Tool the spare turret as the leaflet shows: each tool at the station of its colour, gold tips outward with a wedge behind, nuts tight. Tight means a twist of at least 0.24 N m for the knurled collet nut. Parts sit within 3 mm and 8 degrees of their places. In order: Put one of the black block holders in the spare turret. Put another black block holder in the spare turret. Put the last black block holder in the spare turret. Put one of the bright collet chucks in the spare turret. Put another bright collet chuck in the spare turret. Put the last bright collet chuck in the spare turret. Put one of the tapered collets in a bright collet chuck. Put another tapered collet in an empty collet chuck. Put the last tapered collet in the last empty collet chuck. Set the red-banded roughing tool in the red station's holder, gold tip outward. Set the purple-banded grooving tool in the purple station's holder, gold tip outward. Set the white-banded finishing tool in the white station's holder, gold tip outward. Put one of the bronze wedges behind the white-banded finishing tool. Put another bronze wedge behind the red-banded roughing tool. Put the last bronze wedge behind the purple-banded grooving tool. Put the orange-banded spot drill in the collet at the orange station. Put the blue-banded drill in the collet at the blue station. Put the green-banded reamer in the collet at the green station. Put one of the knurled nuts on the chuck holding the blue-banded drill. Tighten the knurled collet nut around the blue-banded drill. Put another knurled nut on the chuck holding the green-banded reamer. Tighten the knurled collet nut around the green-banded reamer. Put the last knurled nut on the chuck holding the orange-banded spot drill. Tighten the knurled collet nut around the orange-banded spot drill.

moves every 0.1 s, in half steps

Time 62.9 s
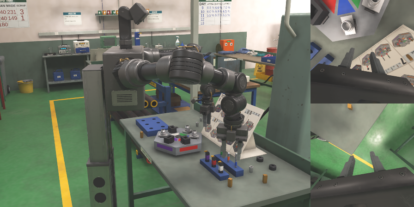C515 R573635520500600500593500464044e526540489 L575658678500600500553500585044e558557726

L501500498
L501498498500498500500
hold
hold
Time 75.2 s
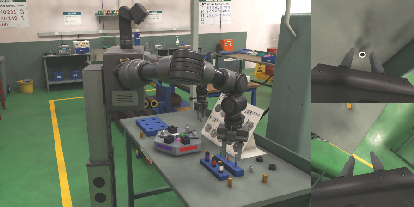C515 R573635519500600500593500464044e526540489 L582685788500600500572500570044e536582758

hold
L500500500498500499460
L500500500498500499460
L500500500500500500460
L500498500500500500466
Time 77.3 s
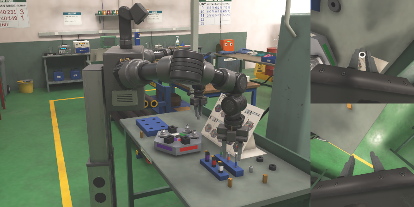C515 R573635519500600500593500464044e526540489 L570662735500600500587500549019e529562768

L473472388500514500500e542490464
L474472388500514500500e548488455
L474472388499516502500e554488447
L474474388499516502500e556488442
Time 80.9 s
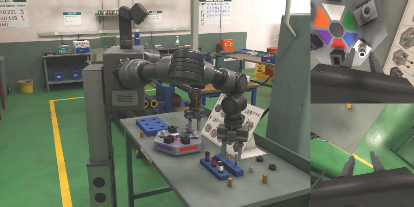C515 R573635519500600500593500464044e526540489 L556664673500600499598500522040e558565726

R477518518 L500470504
R459534534500502500500e496532489 L498450521500502500500
R442548547e498540490 L493436545
R435552550500502500500 L492436573500504500500
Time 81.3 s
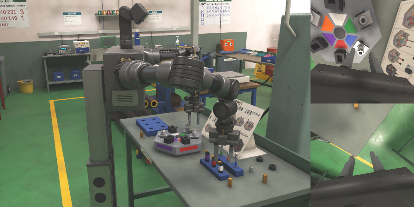C515 R566641525500600500593500463044e526545488 L556656677500600499598500521040e556559731

R437548549500502500500 L490446594500504500500e453448588
R449536541 L489458604500506500500
R465526531e506522501 L488464608502506501500
R479516517e503518499 L488466608502506501500
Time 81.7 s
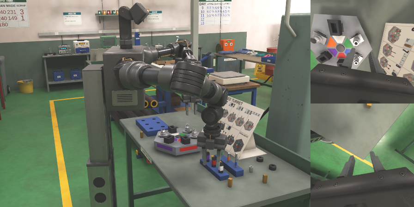C515 R555649533500600500593499462044e527550488 L553646699501600500599499517040e546550750

Re499510497 L489464606502506501500
L489466606500506500500
L489466604500506500500
L490468598
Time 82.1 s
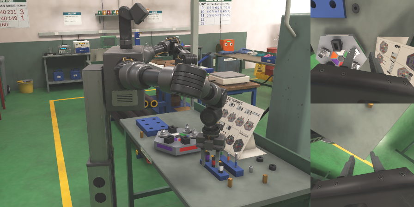C515 R555649533500600500593500462044e527551488 L551639719501600499599499513040e528547767

L491472586502504501500
L494480565502504501500
R501502498 L496486544
L498492525
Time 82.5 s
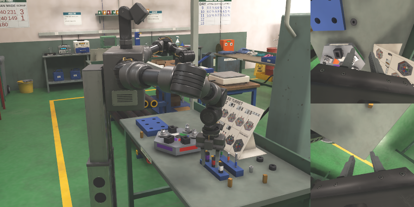C515 R555649534500600500593500462044e527551488 L550636730500600500599500511040e516546776

hold
L498498504
hold
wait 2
B500500505
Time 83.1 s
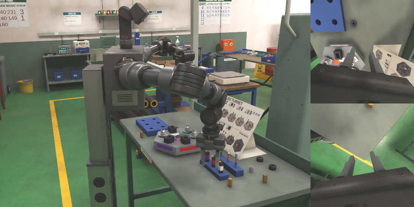C515 R555650534500600500593500462044e527551488 L550635732500600500599500511040e515546777

B500500514
B500500525
B500500535
R500498504 L498502504 B500500544
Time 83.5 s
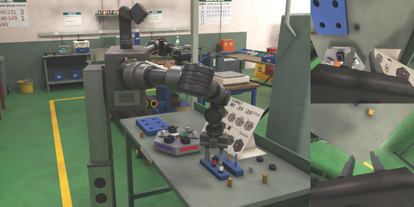C515 R559650538500600500594500467044e536551493 L545635736500600500599500516040e506546780

B500500553
R501500503 L497500501 B500500561
B500500567
L497500501 B500500574
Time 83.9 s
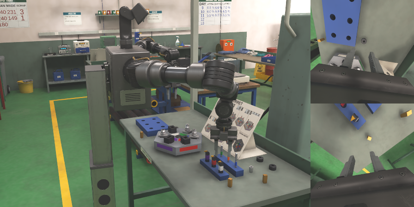C515 R574650560500600500599500484044e558551509 L523635751500600500594500534040e479546787

R499498502 B500500579
B500500582
B499500582
B499500585
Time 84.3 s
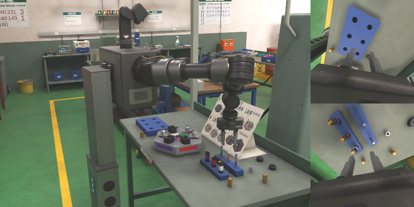C515 R587650591500600500600500508044e583551537 L493635765500600500584500555040e441546789

L498498499 B500500583
B500500583
B500500578
B499500573
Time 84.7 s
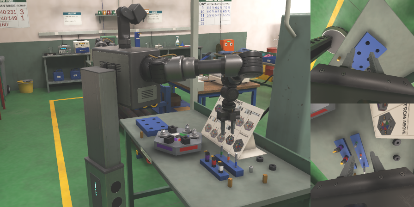C515 R593649623500600500595500531044e601551571 L460635770500600500568500573040e404546782

B500500569
B500500562
B500500555
R501502498 L502500501 B499500546
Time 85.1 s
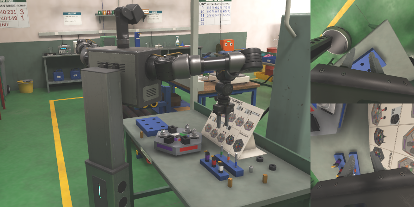C515 R591649649500600500588500548044e610551599 L434635769500600500554500584040e377546770

L503500499 B500500537
R502500496 B500500527
L503498499 B500500516
R502500496 L504498500 B498500504
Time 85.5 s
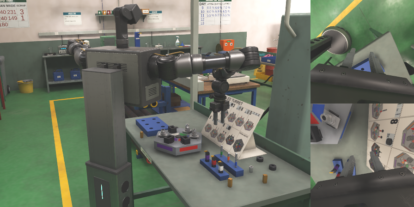C515 R589649661500600500583500555044e612551612 L422635767500600500547500589040e365546763

B492500489
B481501471
L502498494 B470502454
R498498488 B461502442
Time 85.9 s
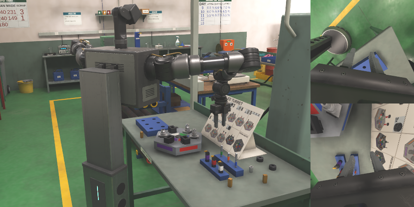C515 R588650645500600499587500549044e606551594 L430636764500600500553500585040e372546764

B456503438
B457502438
R496498498 L497500501 B464502447
B473501461
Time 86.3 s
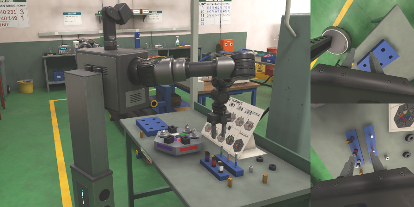C515 R577649605500600501594499533044e587552554 L442634750500600501567499574040e387546763

R502500510 B485501478
R504502511 L501504507
R504502511 L499504506
hold
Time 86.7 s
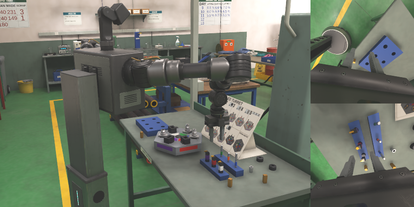C515 R574650599500600500595499530044e582552547 L444635749500600500570500572040e389546762

hold
R498498495
hold
hold
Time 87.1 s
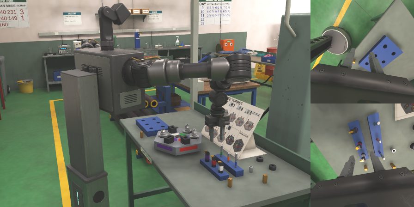C515 R574649599500600500596500529044e582551546 L445635749500600500570500572040e389546762

hold
hold
hold
R503500499
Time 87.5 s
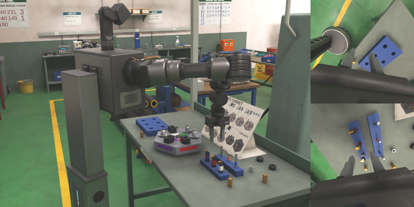C515 R574650599500600500596500529044e582551546 L445635749500600500570500572040e389546762

R519502495
R544506495
R573510493500502500500
R595514491
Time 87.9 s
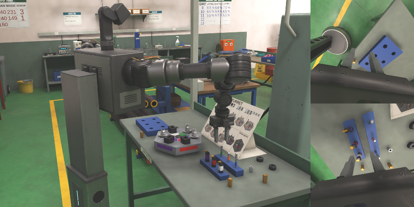C515 R582651598500600500596500529044e581552545 L445635749500600500570500572040e389546762

R608516488e501518503
R612518488500502500500e504522511
R608528488
R602542490
